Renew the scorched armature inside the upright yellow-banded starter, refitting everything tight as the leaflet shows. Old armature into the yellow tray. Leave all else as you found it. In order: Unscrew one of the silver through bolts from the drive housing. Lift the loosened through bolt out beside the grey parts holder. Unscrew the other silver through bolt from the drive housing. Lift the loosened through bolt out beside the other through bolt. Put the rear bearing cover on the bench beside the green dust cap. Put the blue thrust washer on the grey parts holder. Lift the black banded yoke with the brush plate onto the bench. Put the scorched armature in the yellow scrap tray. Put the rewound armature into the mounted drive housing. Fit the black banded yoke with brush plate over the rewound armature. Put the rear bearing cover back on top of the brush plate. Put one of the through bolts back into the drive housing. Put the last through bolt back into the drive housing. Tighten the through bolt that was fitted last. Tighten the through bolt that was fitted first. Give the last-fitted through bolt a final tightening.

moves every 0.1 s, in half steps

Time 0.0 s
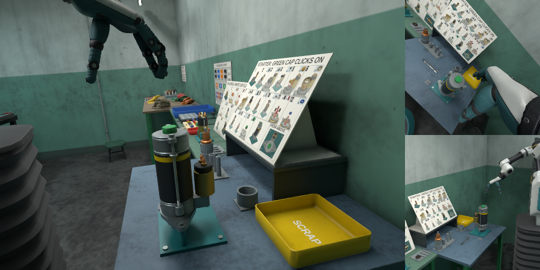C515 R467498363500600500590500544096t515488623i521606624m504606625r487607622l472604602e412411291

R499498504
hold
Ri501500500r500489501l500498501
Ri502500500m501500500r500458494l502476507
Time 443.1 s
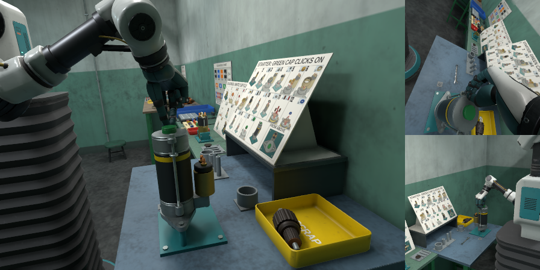C515 R478526388506600496528502596000t514539624i524554625m506554626r490540561l479540555e399501371

R496500502508602497500
R497500503508598497500r500501497l500500498
R499500504508598497500
R498500506507598495500r500501498l500501498
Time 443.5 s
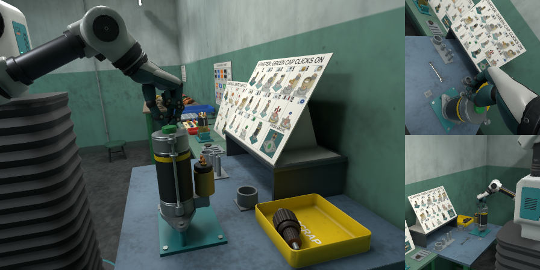C515 R478526388506600497584496554000t515539624i524554625m506554626r490540558l479540553e383503360

R499500504505598497500
R500500506507600498500
R502498504508602497500r500501499l500501499
R500498503505604497500
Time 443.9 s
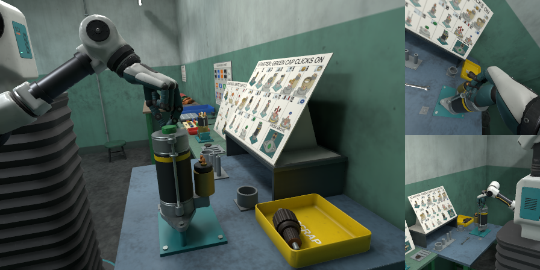C515 R478526388507600498600493495000t515539624i524553625m506554625r490541557l478541552e382517375

R500500503505608497500
R500500503505608497500t501512496r499502499
R500500503507606498500
R500500503507608498500
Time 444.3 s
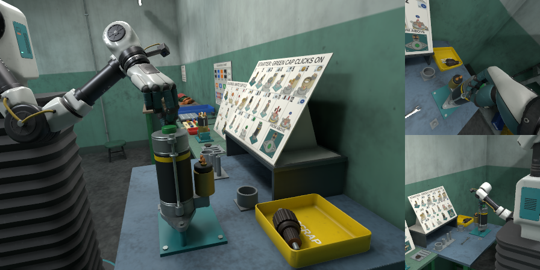C515 R478526388507600498560494420000t514538624i524553625m506554625r490543556l478542551e392524404

R500500503506602500500
R499500502504588498500
R499500502504566498500
R499500502501534498500
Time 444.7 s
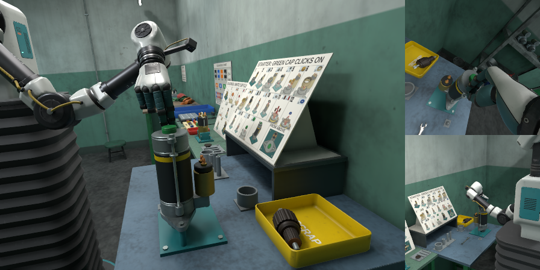C515 R479526389507600497509497400000t513538624i524552625m506554625r490543556l478542551e403518416

hold
R497500500500502500500
hold
R497498500t502508498i499498499m500497499
R497494503t500501500i500499500m500499500
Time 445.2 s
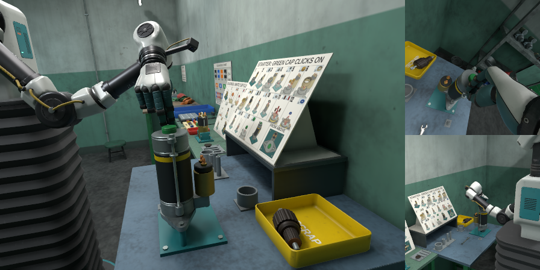C515 R479526389507600497508496400000t513538625i524552625m506554625r490543556l478542551e403518416

R497492503500488500500t500498500i500502500m500502500
R497492500499464502500t500496500i500504500m500504500
R497492500496438502500t500493500i500508500m500508500r500499501l500499501
R496494502494416500500t501494500i500508500m500507500r500499502l500500503
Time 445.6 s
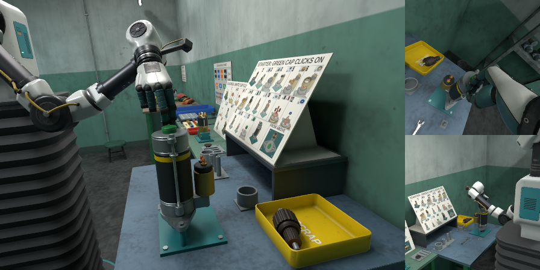C515 R479525388506600497531496405009t513533625i524557625m506559626r490543556l478542551e400521413

R496496502494404500500t501497500m500504500r500498506l500499504
R497496500493400502500r500499504l501498506
R497496500493400502500t501501500r500499506
R496496502493400502500r500499505l500500502
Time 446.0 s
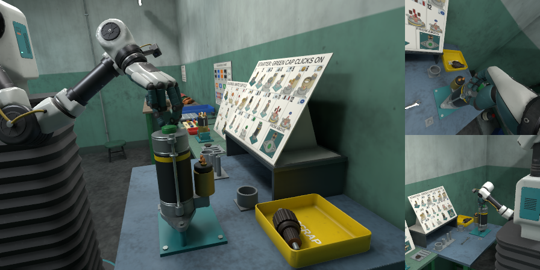C515 R478525388506600497586493449017t514531625i524563625m506563626r490541562l478540557e388524395

R497496503495400503500l500500502
R497496503495398503500r500500502
R497496503497400503500
R499496502497402503500l501499501
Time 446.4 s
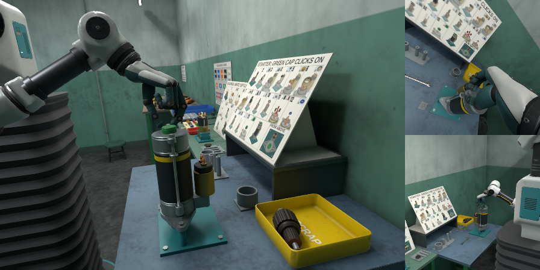C515 R478525388506600496599494511016t515531625i524563625m506563626r490540566l478540559e381512368

R500496500497404503500
R502494501496406502500
R502494501496404502500
R502496501495402503500
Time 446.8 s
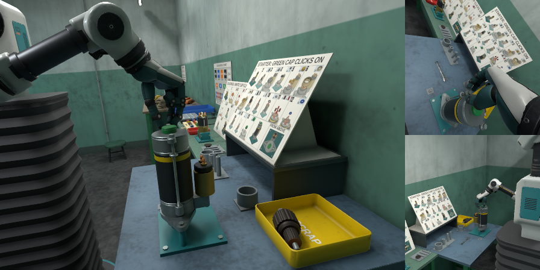C515 R478525388507600496562499578016t515531625i524563625m506563626r490540566l479539560e387502362

R502496501495404503500
R502496501495410503500
R499496502495422503500
R497500503496446502500
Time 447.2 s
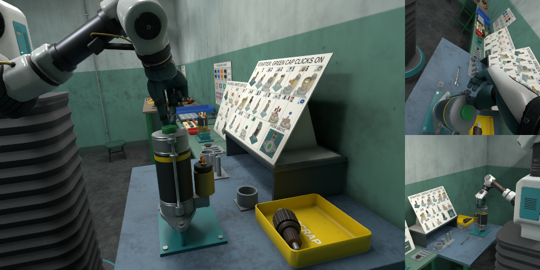C515 R479525388507600497502502600016t515531625i524563625m506563626r490540566l479539560e403500375

R496502502499468502500
R494502500499486502500
hold
hold
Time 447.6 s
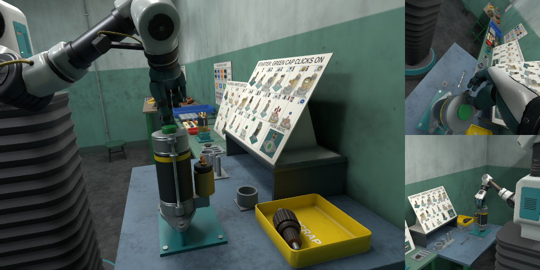C515 R478526388507600498487503599016t514532625i524563625m506563626r490540566l479539560e407499378

hold
Rt501506500i500496501m500494500
Ri500496500
Rt501506500i500494500m500494500
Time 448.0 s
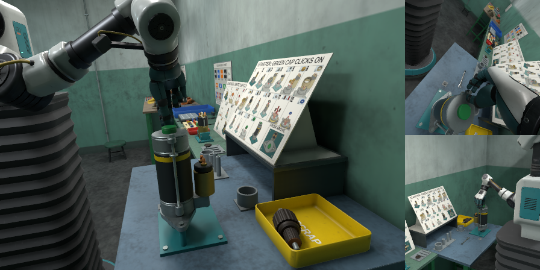C515 R478526388507600497487503599009t514534625i524559626m506558626r490540566l479539560e407498379

Rt501507499i500493499m500494499
Rt501507499m500494499
Rt501504499i500495500m500499499
Rt501505499i499500500m500498499
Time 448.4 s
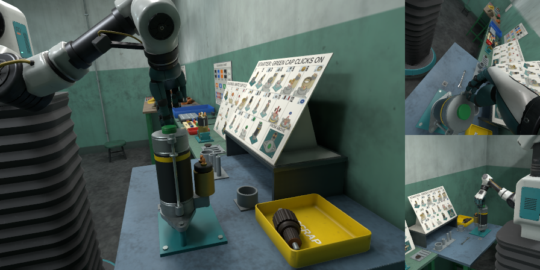C515 R478526388507600497487503599003t514537625i524554625m507555626r490540566l479539560e407498379

Rt501510497i499498499m499496498r500500498l500501498
Rt502514495i498497498m499493497r500500497l501500497
Ri499496498r500500497l501500497
R497500503500506500500i499495498m500493497r500500497l501500497
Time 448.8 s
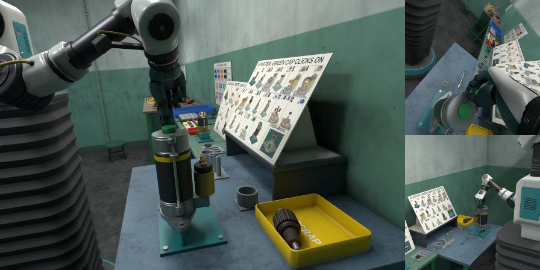C515 R478526388507600497488503599001t514538624i524554625m506555626r490540563l479539557e407498379

R497500503501530498500r500500497
R497500503504558498500r500500497l500500498
R496500502505584497500r500500497l500500498
R496500502507600498500
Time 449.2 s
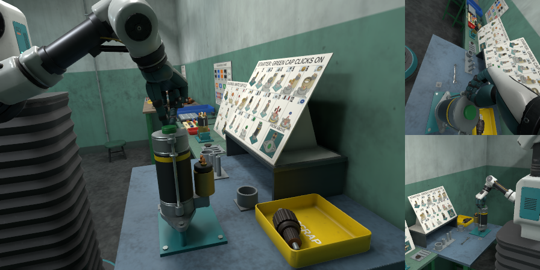C515 R478526388507600496532501595000t514539624i524553625m507555626r490540559l479539554e397501370

R497500503508602497500r500501497l500501498
R497500503508600497500
R497500503508598497500
R498500506507598495500t501511496r500501499l500501499
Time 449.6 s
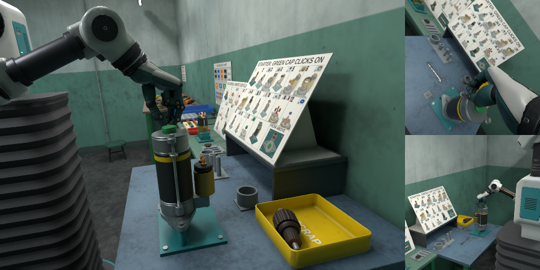C515 R478526388506600497582497558000t515539624i524554625m507554626r490541557l478540552e382503360

R499500504507600495500
R499500504508600497500
R500500503507604498500r499501499l500501499
R500500503505606497500
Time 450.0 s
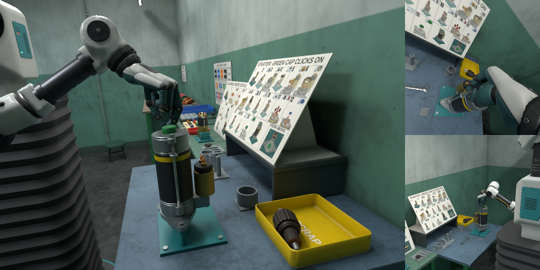C515 R478526388507600498598493480000t515539624i524554625m506554625r490542556l478542551e382518377

R500500503505608497500
R500500503507610498500
R500500503507608498500
R499500502507608498500
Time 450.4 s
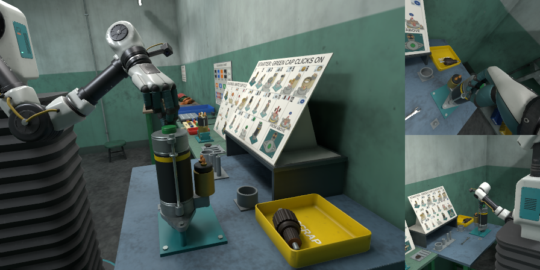C515 R478526388506600498564494423001t515538624i524553625m506554625r490542556l478542551e393524406

R499500502505600497500
R499500502503582497500
R499500502503554497500
R499500502501526498500
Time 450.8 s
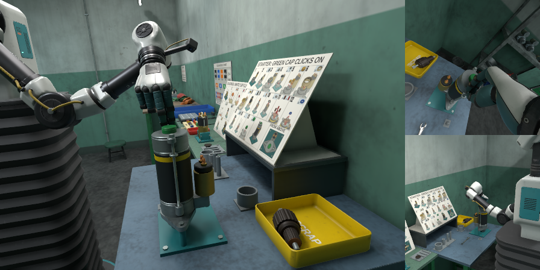C515 R479526389506600497509496400001t514538624i524553625m506555625r490542556l478542551e403518416

hold
hold
R497496500t501509498i499497499m500495498r500501500
R497492500501494498500t500503500i500499500m500499500r500501500
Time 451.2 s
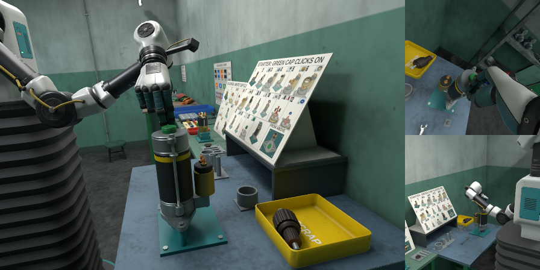C515 R478526389506600497508497400001t514538625i524553625m507555626r490543556l478542551e404518416

R497492500498472499500t500499500i500501500m500501500r500499500
R497492500496446499500t500496500i500503500m500503500r500499500
R497492500494422500500t500495499i500506499m500507499
R497494500493406502500t501494499i500508500m500507499r500499502l500499501
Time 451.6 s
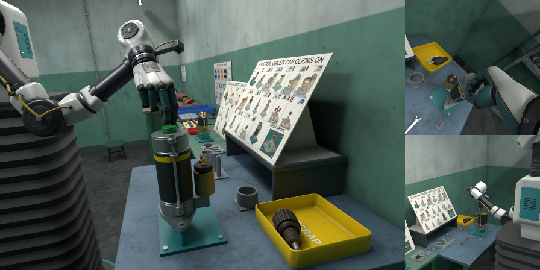C515 R479525388506600497542495409008t514534624i524556625m507558625r490542556l478542551e398522412

R497496500493402502500t501497500r500499506l501498505
R496496502493402502500r500499505l501497505
R497496503496398502500m500500501r500501505l501499505
R497496503496398502500r500500504l500499504
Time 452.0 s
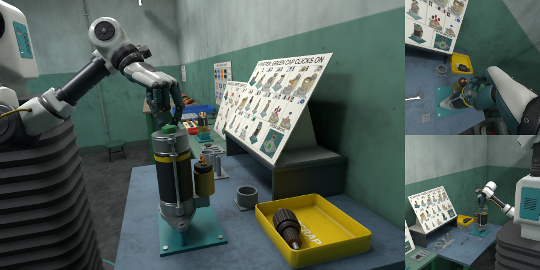C515 R478525388506600496591493460016t515531624i524562625m506563625r490541562l478539556e387523391

R496496502495398503500m500499500r500500504l500500503
R497496503495402503500r500500502
R499496502496404502500r500500501l501500501
R499496502497404503500
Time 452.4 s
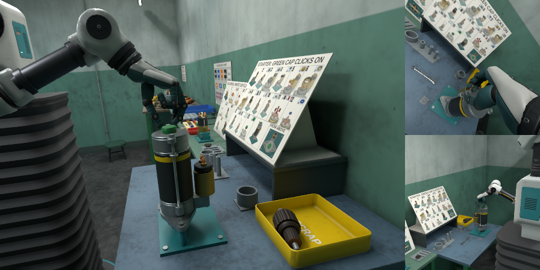C515 R478525388506600496591496540016t515531624i524562625m506562625r490541565l479539559e381509364

R500496500497404503500
R502496501497406503500
R503496500495402503500
R502496501495402503500
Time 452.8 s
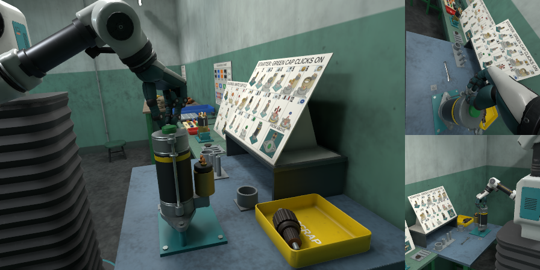C515 R478525388507600496544500590016t515531624i524562625m506562625r490541566l479539559e390501363

R500496503496406502500
R500496503496416502500
R497498503496440502500
R497502503496462502500
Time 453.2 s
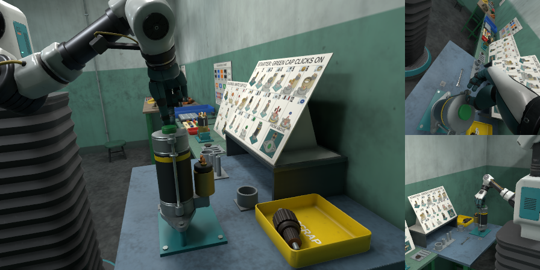C515 R479526388507600498493503600016t515531624i524562625m506562625r490541566l479539559e405499376

R496502502497482503500
R496500502499494502500
hold
hold
Rt501505500i499496500m500495500
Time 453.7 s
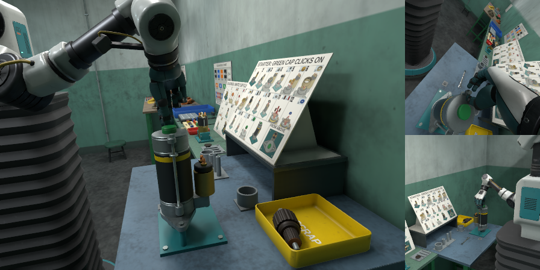C515 R478526388507600497487503599016t514532624i524562625m506562625r490541566l479539559e407498379

hold
Rt501505500i500496500m500495500
Rt501506499i500496500m500495500
Rt501506499i500496500m500495500
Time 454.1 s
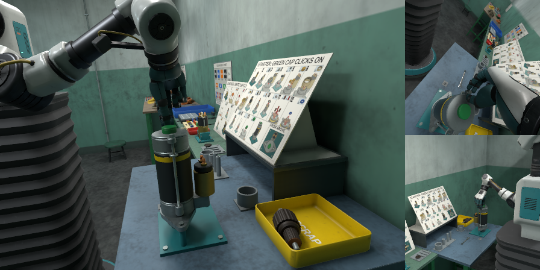C515 R478526388507600497487504599007t515535625i524557625m507557626r490541566l479539559e408498379

Rt500506500i500495500m500500499
Rt500501500i500495500m500501499
Rt501504498i500499499m500496498
Rt501508497i499499499m499493498r500500498l500500498
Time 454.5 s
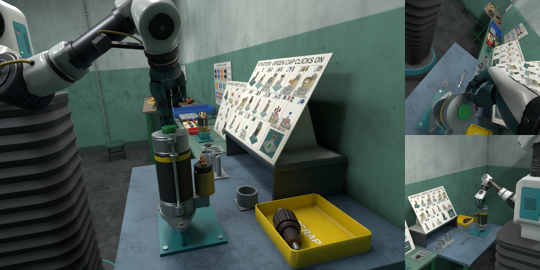C515 R478526388507600497487503599003t515537625i524554626m507556625r490541566l479539559e408498379

Rt502512495i499498498m499491497r500500497
R499500502500512500500t502512496m499493497l501500497
R499500502501536498500i499496498r500500497
R496500502504562498500t501510497r500500497l501501497
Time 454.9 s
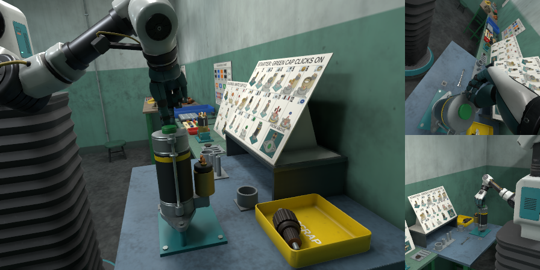C515 R479526388506600497493504600001t515538624i524555625m506554625r490541563l479539557e405499376

R496500502505586497500
R496500502508598497500r500500497l500500498
R497500503508598497500m500494497l500500498
R497500503508596497500
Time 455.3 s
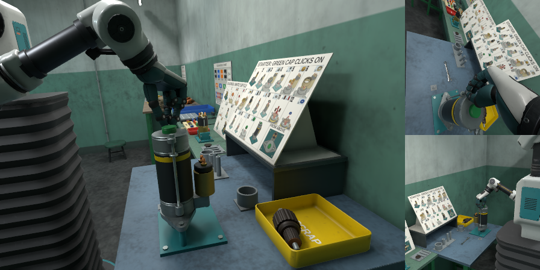C515 R478526388506600497559499581000t515539624i524555625m506554625r490540559l479540553e388502363

R499500504507596495500r500501498l500501498
R499500504505596497500
R499500504507598498500
R499498504508602497500t500509497m500495498r500501499l500501499
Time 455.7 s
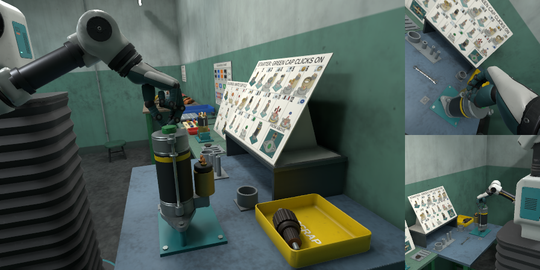C515 R478526388506600497597495526000t515539624i524555625m506554625r490541557l479541552e380510365

R500498503507606495500
R500500503505606497500
R500500503505606497500r499501499
R500500503507602498500
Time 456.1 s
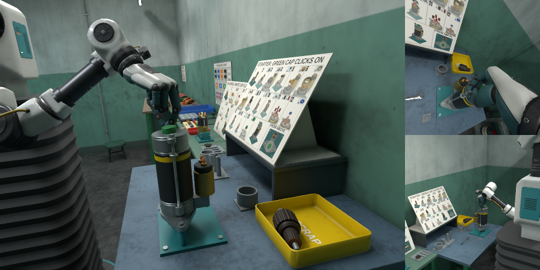C515 R478526388507600497587493452001t515538624i524555625m506554625r490542556l478541551e387524394

R500500503507590498500
R500500503504576498500
R499500502501546498500
R499500502501520498500
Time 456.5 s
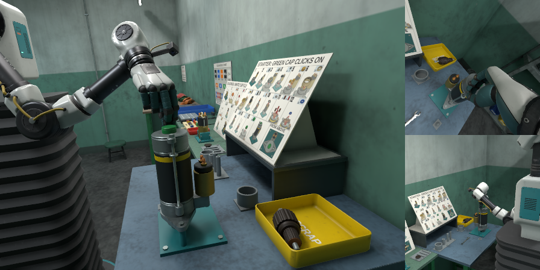C515 R478526388506600497553494416001t515538624i524554625m506554625r490543556l478541551e395523409

hold
hold
R499496502498498499500t501508497i499497499
R499492502498494499500t500503499i500499500m500498499
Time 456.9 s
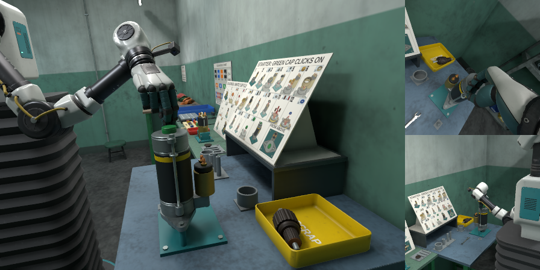C515 R478526389506600497551494414001t515538624i524554625m506554625r490543556l478541551e396523410

R500490500498472499500t500499500i500501500m500501500
R500492500497446500500t500497500i500503500m500503500
R497492500496426502500t500495500i500505500m500505500
R497496500496416502500t500494500i500505500m500507500r500498503l501498502
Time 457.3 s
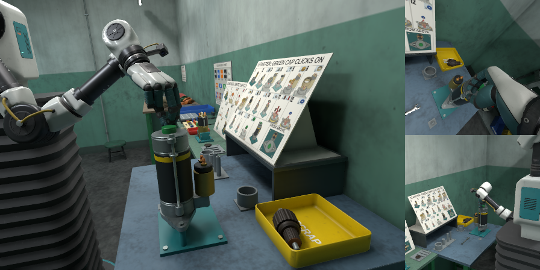C515 R478525388506600497577494436007t515535624i524557625m506557625r490543556l478541551e391524401

R497494500494410500500t500496500i500504500r500498506l500498505
R496494502494408500500r500498506l500499504
R497496503496408502500i500502501r500500503l500501504
R497496503496408502500r500500502l501500504
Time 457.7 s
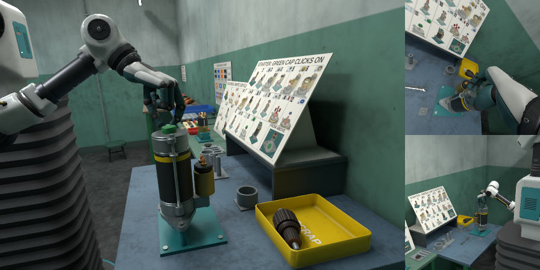C515 R478525388506600496600494497016t515531624i524562625m506562625r490540562l478540556e382517375

R497496503496408502500r500500502l501499504
R497496503496410502500r500500502
R500494503496414502500r500500502
R502494501496422502500r500500502
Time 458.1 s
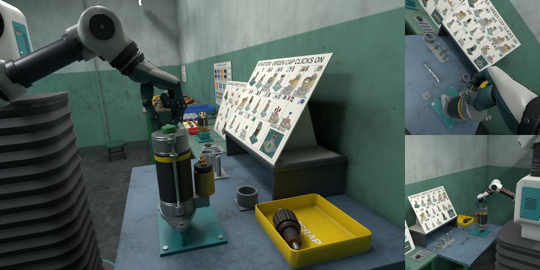C515 R478525388506600496582497558016t515531624i524562626m506562625r490540565l479539559e382503360

R500500503499442502500
R500504503500466500500
R499502502500484500500
hold
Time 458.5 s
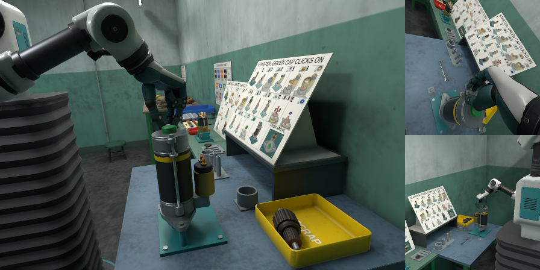C515 R478526388507600497561498579016t515531624i524562626m506562625r490540566l479539560e386501361

R499500502
Rt499500501
Rt500503501i500494500m500495500
hold
R500502503t500505500i500494500m500495500
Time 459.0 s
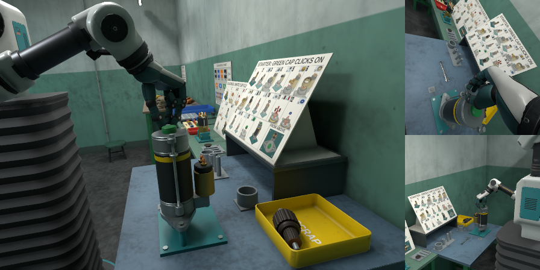C515 R478526388507600497561498579012t515532625i524559626m506560626r490540566l479539560e387501361

Rt500506500i500494500m500495500
Rt500507500i499493500m500499500
Rt500506499i499495499
Rt500506497m500496498
